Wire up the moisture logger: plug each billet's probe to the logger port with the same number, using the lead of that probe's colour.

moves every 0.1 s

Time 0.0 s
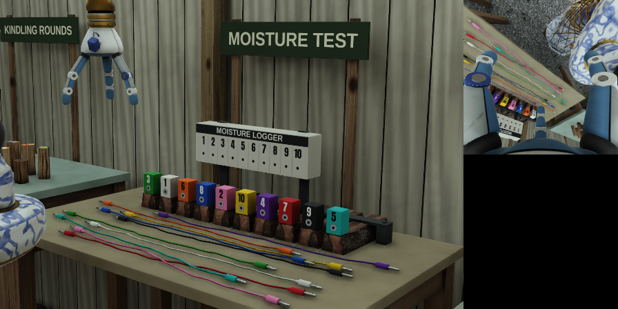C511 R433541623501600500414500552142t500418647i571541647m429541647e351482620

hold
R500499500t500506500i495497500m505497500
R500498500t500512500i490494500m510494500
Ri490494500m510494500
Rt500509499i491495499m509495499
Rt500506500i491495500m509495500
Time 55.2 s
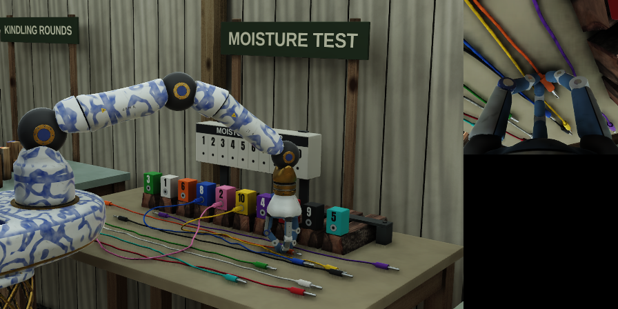C511 R538648687500600501595500469008t500490646i514509646m491502644e470543673

R500503498m510497495
R500501499
R500496499499498500500
R500490499499494500500
R498480501500489500500
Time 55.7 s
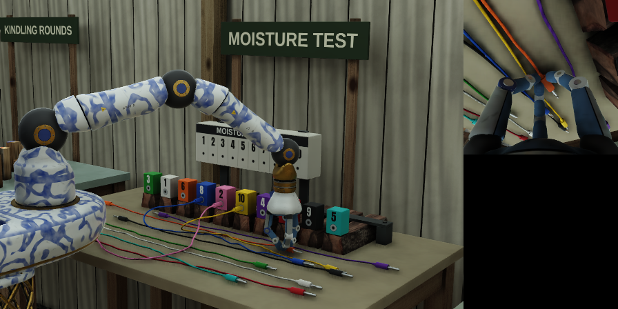C511 R538645687500600500597500475007t500491646i514510646m492501643e469541673

R495472504500485500500
R493468507500483500500
R491468510500482500500
R489470512500481500500
R487471514500481500500
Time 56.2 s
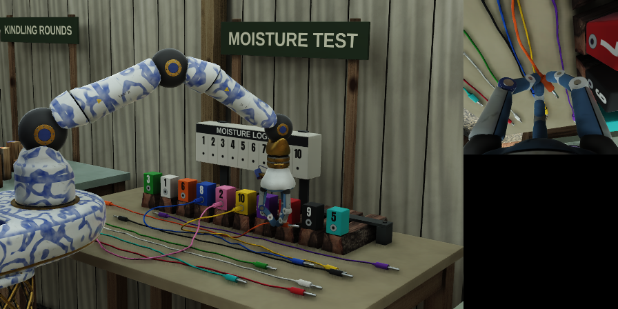C511 R533629691501600500600499507007t500491646i514510647m492501643e464528673

R485473516500482501500
R484474517500482501500
R484476519500482500500
R483477519500481500500
R482479521500481500500
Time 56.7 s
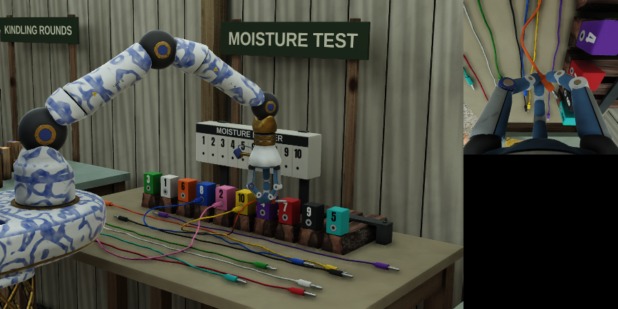C511 R525616701502600501592498540007t500491646i514510647m492501643e457517674

R482480522500482500500
R483481523500482500500
R483482523500481501500
R482484524500481501500
R482485525500482500500
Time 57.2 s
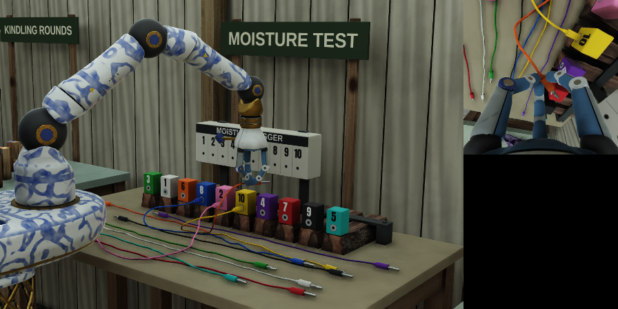C511 R516607713501600501573498568007t500491646i514510647m492501643e451511676

R483486527500482500500
R484487528500481500500
R486489529500481500500
R487491530500482500500
R490494531500482500500
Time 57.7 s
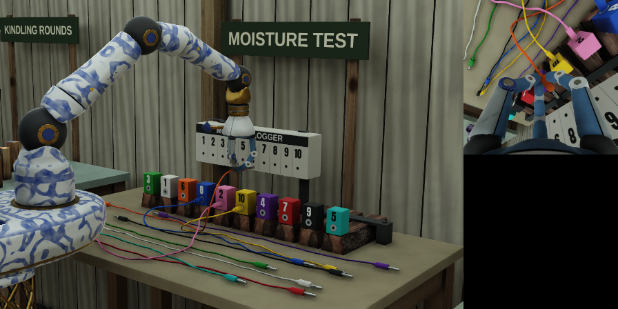C511 R508601729502600501546498589007t500491646i514510647m492501643e447509680

R495497533500482500500
R500499530500484500500
R504502523500487500500
R505503513501492500500
R503502505501496500500
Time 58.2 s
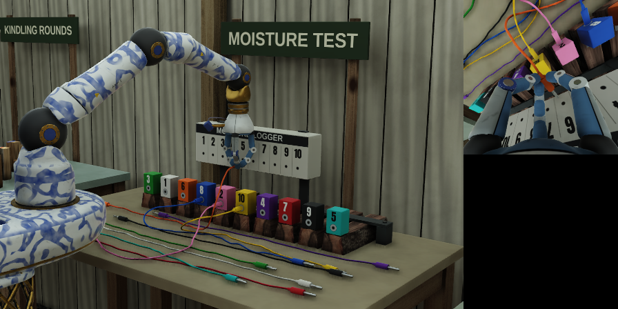C511 R509601740501600502525498597007t500491646i514510647m492501643e450516686

hold
hold
hold
R502498502500500499500
R503496504500499499500
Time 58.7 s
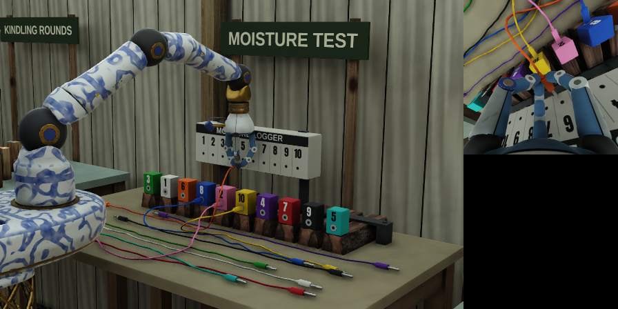C511 R509600741502600502524497597007t500491646i514510647m492501643e450516687

R504497506
R505499507
R506500507
R506500507501500499500
R504501505505500496500
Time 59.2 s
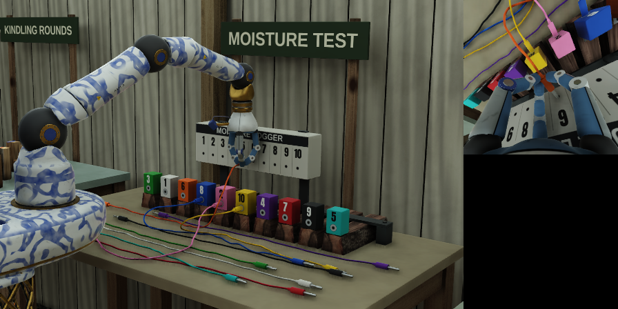C511 R512600745503600503523496597007t500491646i514510647m492501643e451520689

R503501503509500493500
R503499503507500494500
R504499505
R506500507
R506500507
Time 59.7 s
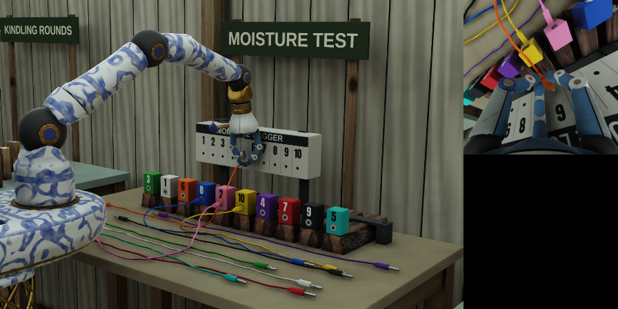C511 R514600747509599511523487597007t500491646i514510647m492501643e450517687

R504500505
hold
hold
R500500500503500497500t500510495m508499496
R499500498506501493500t500506496i489493494m504501498
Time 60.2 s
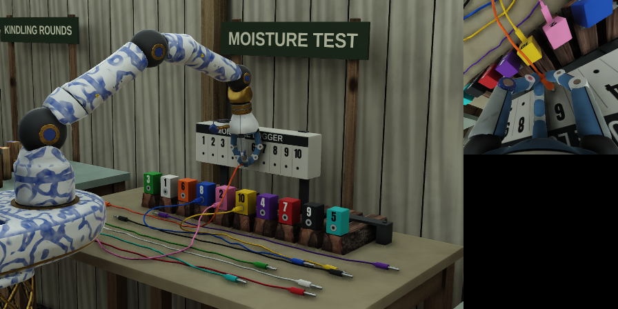C511 R515600747512598513522484596007t500490646i515509647m492500643e450517687

R497500497509502489500t500498500i496497498m497505502
R496501496511503487500t500492501i500499500m493508503
R496501495512503487500t500491501i501500500m492508503
R495501495513502487500t500492501m492508503
R495501495514502487500m496503501
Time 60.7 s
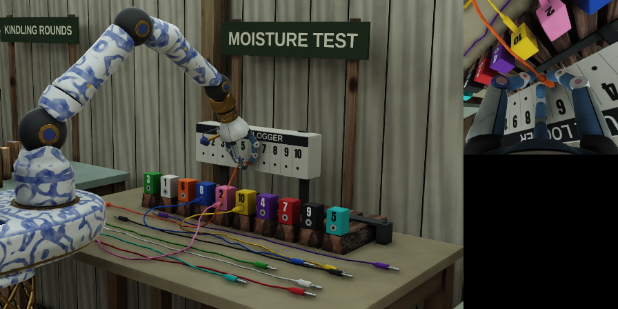C511 R513601746535588532520460589021t500481647i516510647m484509646e441504680

R495501496515502488500t500499500i500498499m499501500
R496501496516501489500t500501500m501499500
R497502496516501490500i500499500
R497502496517501492500
R497502497518501493500i500501500
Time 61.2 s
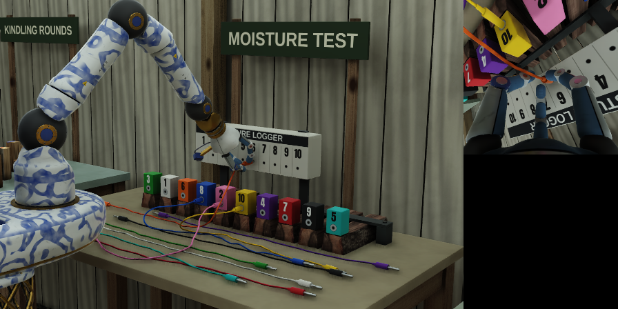C511 R512601744551568553513433573020t500482647i516508647m485509647e439499673

R497502497518502494500
R497502497517502495500
R498501499511501496500
R499500499505500498500
hold
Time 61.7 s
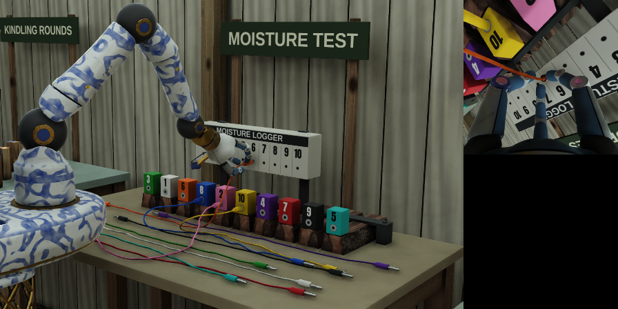C511 R511601744556552564509419558020t500482647i516509646m485509647e445502667

hold
hold
R500502499507501499500t500503500i498499500m502498500
R499503497515502497500t500505500i496498500m504497500
R498504496518502496500t500505500m504497500
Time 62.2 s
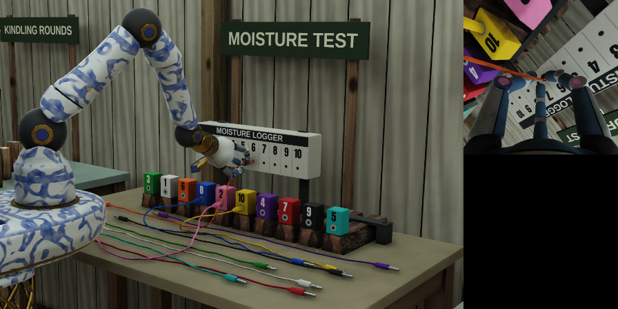C511 R511601743559542569508412547015t500485647i514508646m487507647e448504666

R498502498518502497500t500505500i496498500m505498500
R500501502512501498500t500504500i496498500m504498500
R504500505t500503500i496498500
R506499507t500503498i496497498m505497497
R506499508t500510495i488493493m512493492
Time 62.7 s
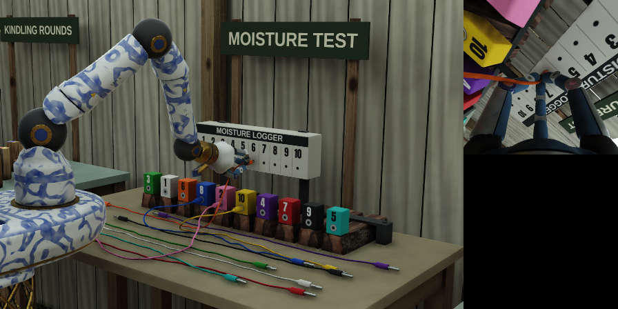C511 R512601744561531573506406534005t500490647i510506646m491505646e455511664

R507499509m511494493
R510500512t500513493i485492491m515492491
R512501514t500518490i478489486m521489486
R511501512i478489485
R509501510t500519489m521489485
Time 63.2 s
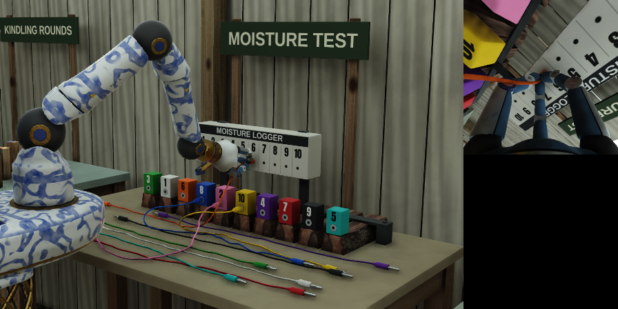C511 R514601747561530573506406534003t500489646i511503645m493502645e455512666

R509502510
Rt500519489m520490486
hold
R507502509
R503502504t500513492i483494490m514494491
R499502498499501501500t500501498i495501498m501502499
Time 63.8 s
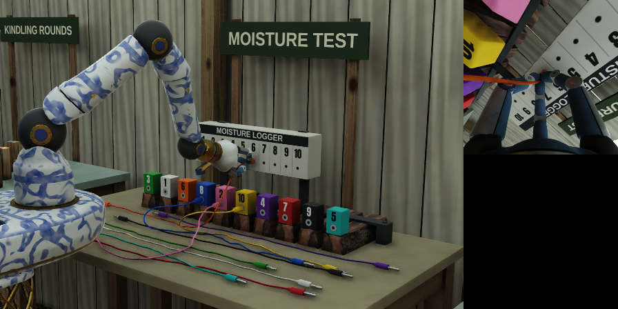C511 R514601747561530573506406534003t500490646i511504645m493503645e455512666

R498500491497501502500t500493500i504506501m491507502
R498496485495501504500t500491500i506506501m489507502
R499487482491501508500t500490501i507505501
R500479483488501511500t500496501m495503501
R497477482490504511500i502501500
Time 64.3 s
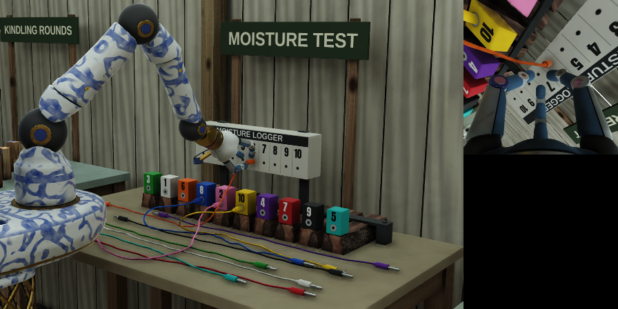C511 R513595740557547567518413546024t500480647i517510646m483510647e447502661

R495480477494509511500
R495486471496512512500i499499500
R497493465496513513500
R500499461497514513500
R502504461497515514500
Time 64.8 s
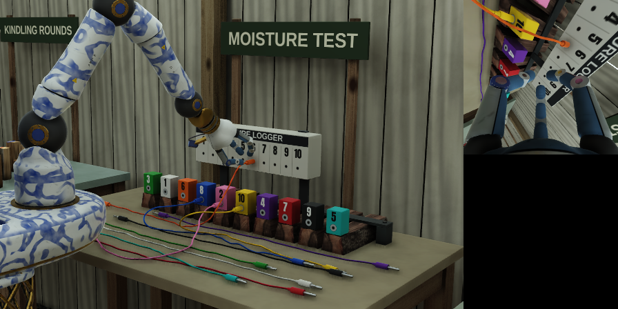C511 R511592722558564551547423544023t500481647i517510646m483510647e434492656

R504508462496515514500
R505510463496514513500
R505511463497514513500
R505513463497514514500
R506514463496515514500
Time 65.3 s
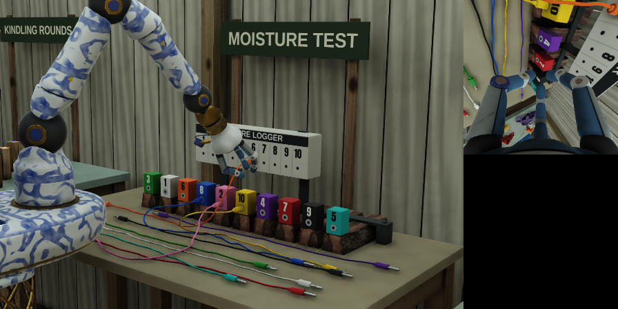C511 R514598702550580533574441532023t500481647i516510646m483510647e432490652

R507515464496515513500
R506515465496514513500
R507516464496514514500
R507517465496514514500
R508518465496514513500
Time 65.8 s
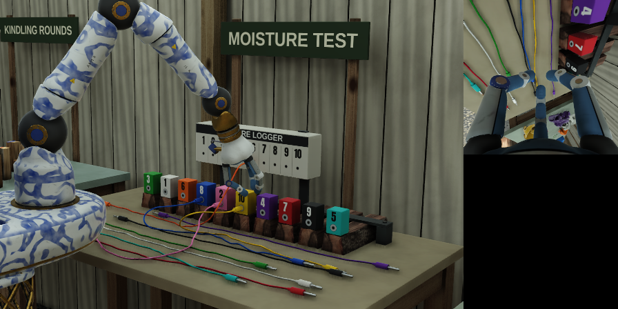C511 R516607683535592517592463513023t500481647i516510646m483510647e437494652

R508519465496515513500
R508519466496515513500
R507520467497514513500
R508521467497514513500
R508523467496514513500
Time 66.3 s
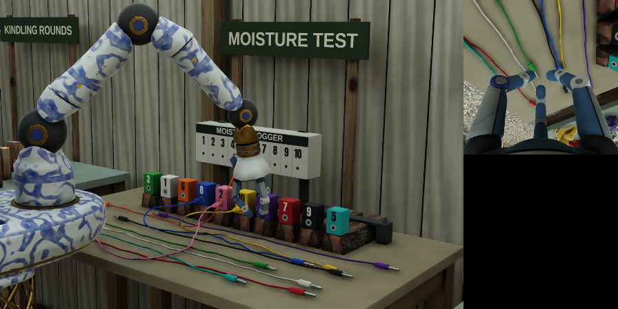C511 R520618664514599505599487490023t500481647i516510646m483510647e448502651

R508523470496514513500
R506521477497511510500
R504517485498508507500
R501510494499504504500
hold
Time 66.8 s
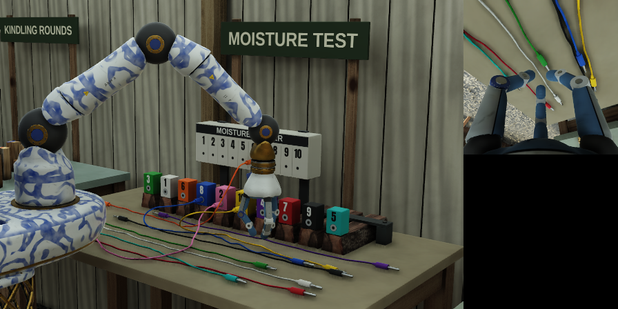C511 R522627656500600501597501475023t500481647i516510646m483510647e458513650

R500500500
hold
hold
B501494500
B503484500
B506473500
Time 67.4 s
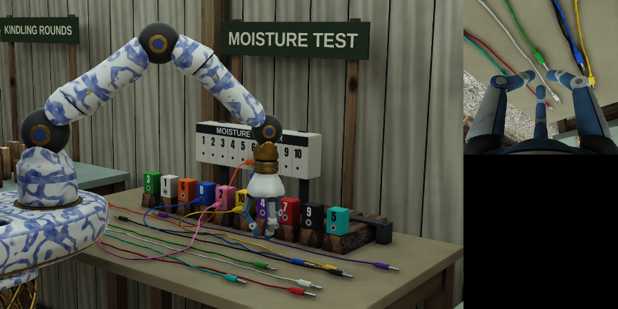C511 R525627654500600500597500475023t500481647i516510646m483510647e461513649

B508463499
B510454499
B511448499
B513443499
B513442499
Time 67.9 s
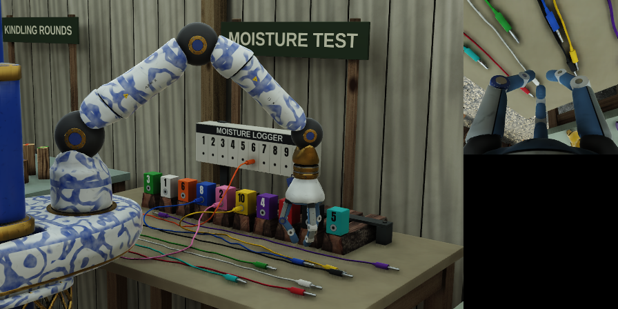C511 R549627641500600500597500475023t500481647i516510646m483510647e483513637

B513442499
B511446499
B510451499
B509459499
B507468499
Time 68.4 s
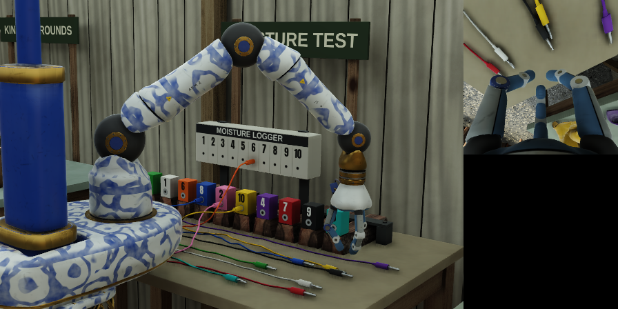C511 R572627627500600500597500475023t500481647i516510646m483510647e507513623

B505478500
R499499500 B502489500
hold
hold
hold
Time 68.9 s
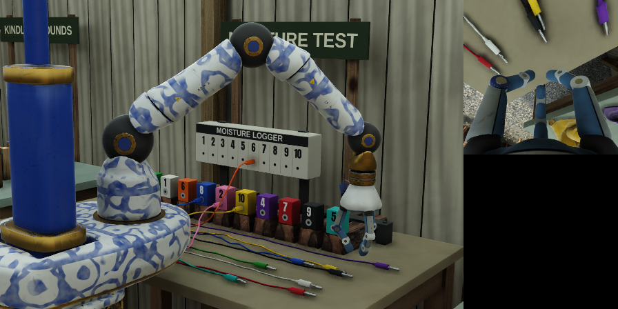C511 R576627625500600500597500475023t500481647i516510646m483510647e513513620

hold
hold
hold
R512503513
R525506527
R531508534
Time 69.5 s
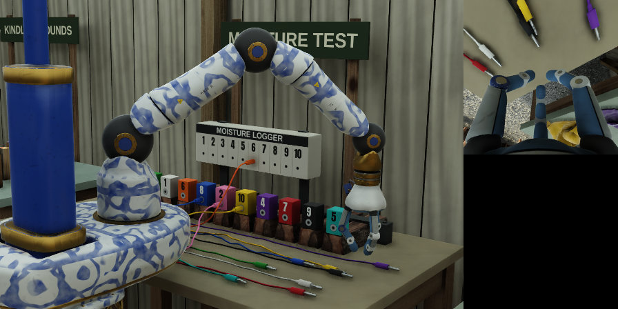C511 R581628631500600500597501475023t500481647i516510646m483510647e516517623

R531507533
R530507532
R530507533
R530507533500499499500
R528507531
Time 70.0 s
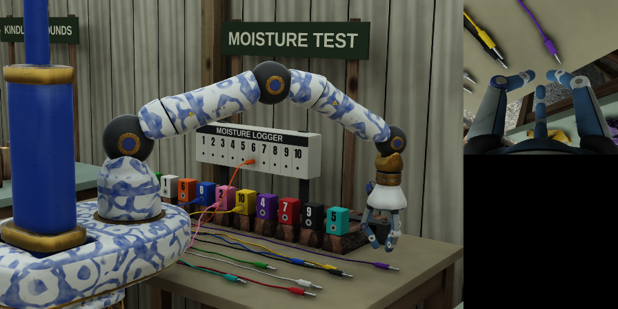C511 R595631646499600500597501475023t500481647i516510646m483510647e524536633

R518505519
R507502507
hold
hold
R493503507
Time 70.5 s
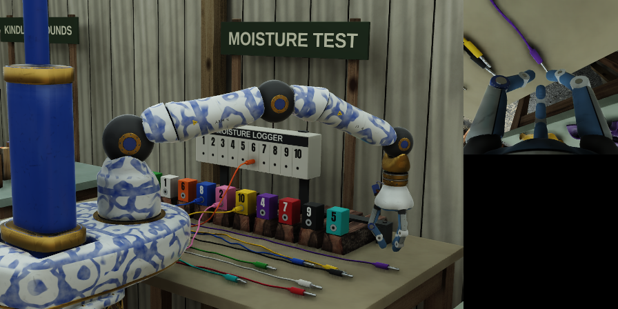C511 R601633653500600500597500476023t500481647i516510646m483510647e526544636

R485509513500501500500
R484517513
R489524509
R493526505500501500500
R496522503
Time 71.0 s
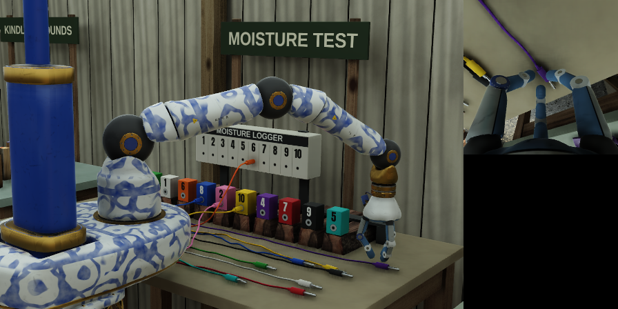C511 R595643658500600500597500474023t500481647i516510646m483510647e525543639

R499517501
R500512500
R500506500
hold
hold
Rt500505500i496498500m504498500
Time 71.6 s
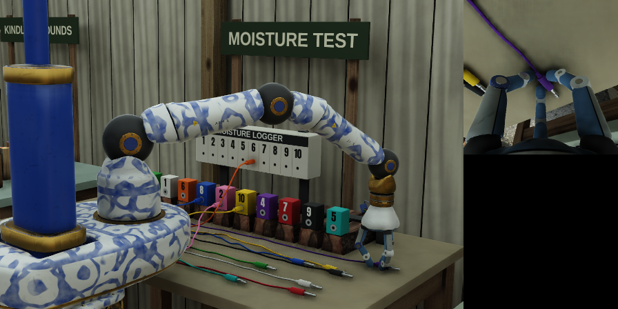C511 R595647658500600500596500474022t500481647i516510646m483510646e526546640

hold
Rt500505500m504497500
Rt500506500i501500500m500500499
R500503499
Rt500506500m500501500
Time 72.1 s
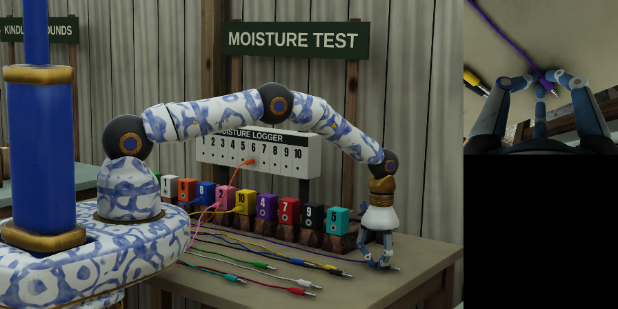C511 R595647659500600500597500474017t500487647i515509647m485508646e526546640

Rt500504497i494496497m506497498
Rt500507496i488493495m511494496
Rt500509494i484490492m515491493
Ri485492493m512494494
Rt500509495m511496494
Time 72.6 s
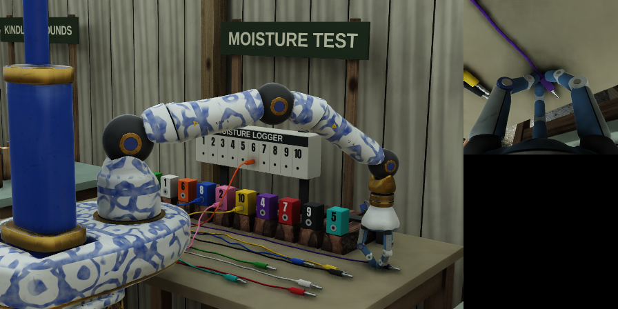C511 R595647659500600501597500474008t500489645i514508646m491502644e526546640

Ri485492493
R500501499
R500499499
R498494498499498500500
R495485496500494500500
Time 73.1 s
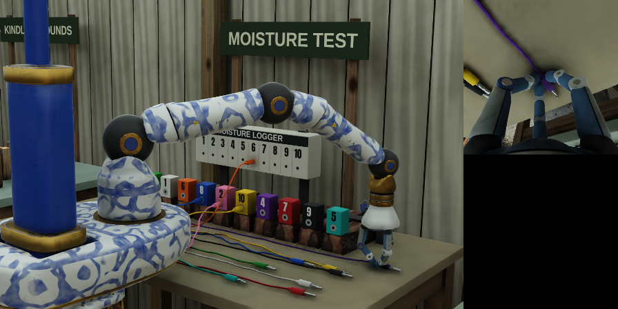C511 R595647658500600500597500475008t500490645i514509647m491502643e526545640

R487476497500489500500
R478469499500484500500
R469468504500481500500
R463472509500480500500
R460478513500480501500
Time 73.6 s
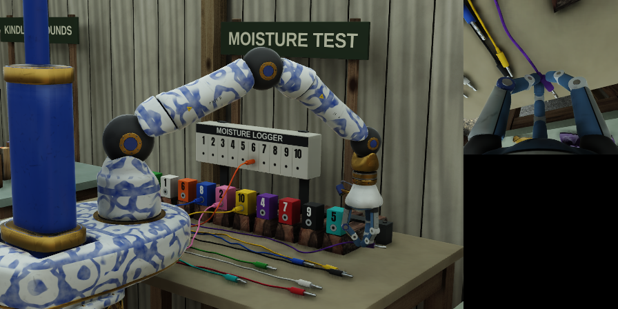C511 R583633659502600500600498503007t500491645i514509647m491502643e518524637

R458483516500480501500e479467498
R457487517500480501500e480471499
R457490519500480500500e480475502
R458493521500481501500e481479504
R458495522500481501500t500506497i488491493m507500497e482483505
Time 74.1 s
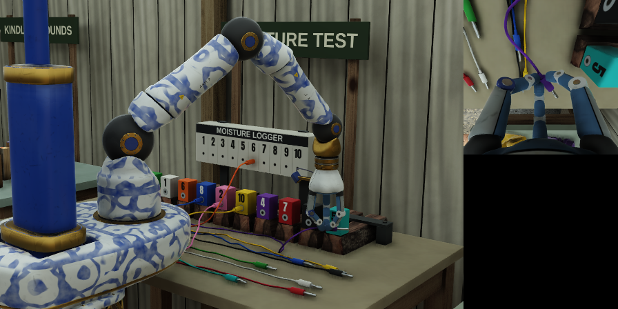C511 R560626669502600501592498538007t500491645i514509647m491502643e507509638

R458496522500480501500t500507496i486491492m508499496e483485506
R458498523500480500500i486490492m509498496e484487507
R460499524500480500500
R460501525500480500500t500506497i488492493m507499497
R461502526500481500500t500504498i490493494m505501498
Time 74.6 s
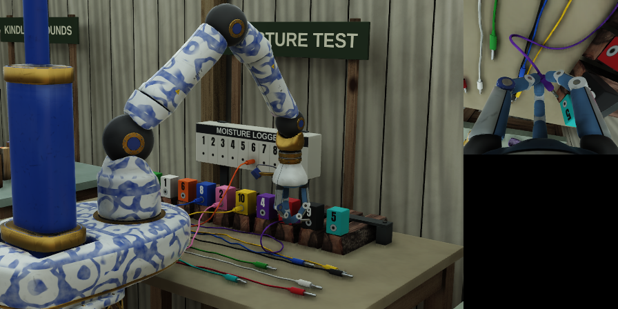C511 R539625681502600501573498569007t500490645i514509647m492501643e498502642

R461503527500481501500
R463504528500481501500
R464506530500480500500
R467508533500480500500
R471510535500480500500
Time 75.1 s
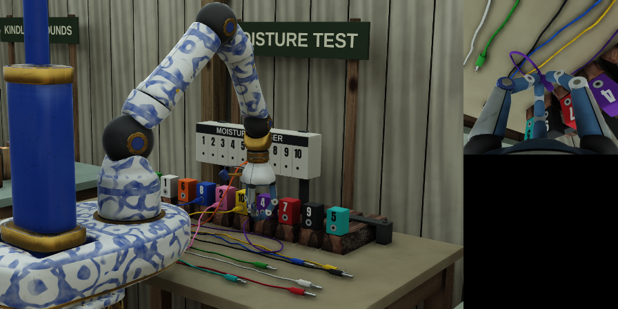C511 R519628697502600502544498590008t500490645i514509647m491502643e493502651

R481510533500483500500
R493510527500487500500
R501507518500491500500
R502503508
R500500502501499500500
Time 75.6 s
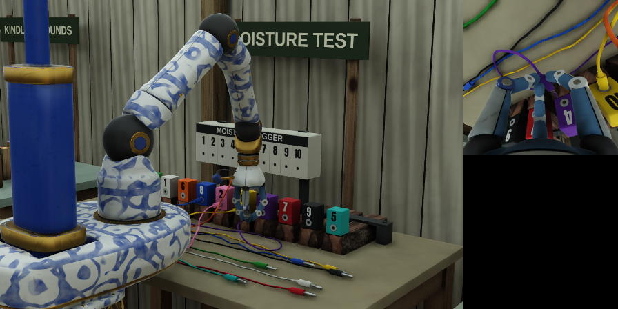C511 R515632709502600501524498597008t500490645i514509647m491502643e494508659

hold
hold
R502499504501500499500
R503498508
R504498509501500499500
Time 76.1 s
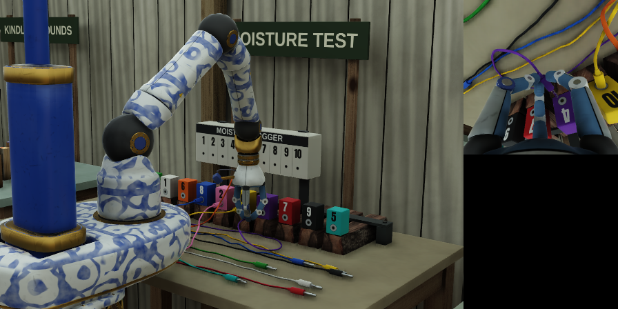C511 R516632711502600503524497597008t500490645i514509647m491502643e494508659

R505499508
R505500507
R505500507
R505500505503500498500
R504500504504500497500
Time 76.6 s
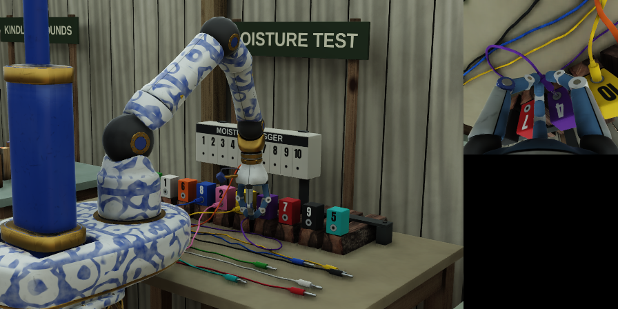C511 R518632714504600505524495597008t500490645i514509647m491502643e495509661

R504500504503500497500
R505500506i489494495m505500498
R506500507
R506499507t500507497i487494494m506500498
Rt500508496i486494493m507499497
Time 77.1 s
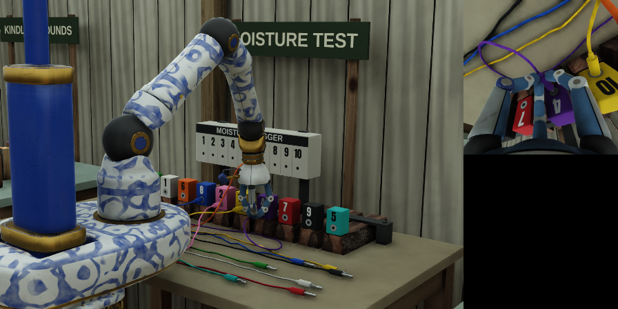C511 R520632717506600507523492597008t500489645i515508647m492501643e495510661

R503500503t500509495i484493492m508499496
Ri484494492
hold
R502500502501500500500t500507497i488496495m506500498
R500500500504501499500t500502499i496498498m502500499
R499500497508502497500t500499500i501500500m499500500
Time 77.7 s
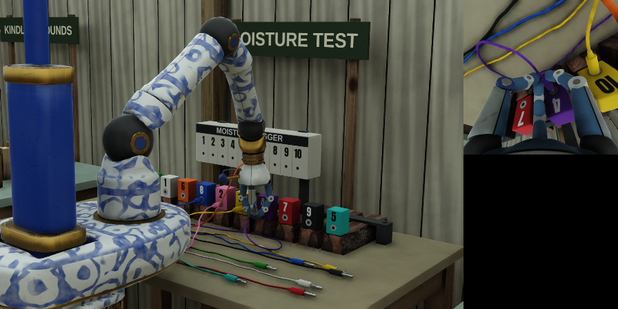C511 R521632717507599510524488596009t500489646i515508647m492500643e495510661

R498500496513503495500t500499500i501501500m499501500
R497501495516504494500t500498500i501501500m498501500
R496501495517504493500t500497500i501501499m498502500
R496501495518504493500m498501500
R495502496518504493500
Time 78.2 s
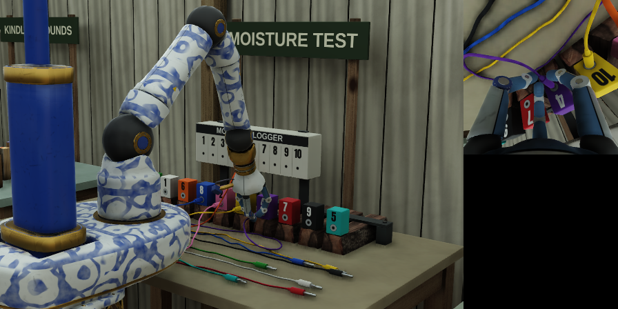C511 R520632716519592534527461588014t500486645i517510647m490502643e487503661

R496501496517505493500t500498500i500499500m498502501
R496501497517505492500t500498501i499499500m497504502
R497501496517505491500
R497501496516505490500m498503502
R497502497516505489500t500499500i499500500m498503501
